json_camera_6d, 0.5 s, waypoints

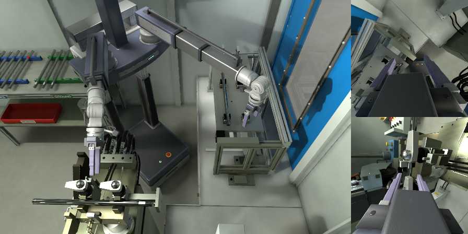R -319 215 972, 1 100 -7, 7 7 99, 42. L 370 12 1214, 6 61 79, -73 56 -38, 80. Camera 1315, -6 -61 -79
{"right": {"position": [-0.319, 0.215, 0.972], "rotation": [-0.998, 0.010, 0.067, 0.068, 0.074, 0.995], "gripper": 0.042}, "left": {"position": [0.370, 0.012, 1.214], "rotation": [0.678, 0.555, -0.482, -0.733, 0.562, -0.384], "gripper": 0.080}}

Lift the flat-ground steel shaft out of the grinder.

{"right": {"position": [-0.320, 0.315, 0.961], "rotation": [-0.998, 0.010, 0.067, 0.063, -0.217, 0.974], "gripper": 0.042}, "left": {"position": [0.370, 0.012, 1.214], "rotation": [0.678, 0.554, -0.483, -0.733, 0.562, -0.384], "gripper": 0.080}}
